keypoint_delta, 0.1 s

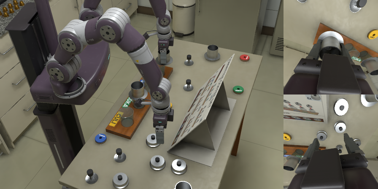R 10 989 865, -1 100 0, -16 0 -99, 84. L 46 1006 1376, -1 100 -1, -16 -1 -99, 60. Base. Camera 1137, -5 67 74, 100 7 0

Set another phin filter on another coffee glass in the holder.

R518508450502501498501499498 L500500499502500513498499489 B500500500
